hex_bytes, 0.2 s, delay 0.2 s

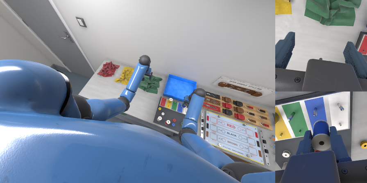R 437 813 298, 1 100 -1, 93 -1 -36, 33. L 62 667 508, 7 98 18, 93 0 -36, 94. Base. Camera 1752, 0 88 47, 100 0 0

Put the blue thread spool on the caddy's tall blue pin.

8197F9804800800800CFE800800800800800800000800800800
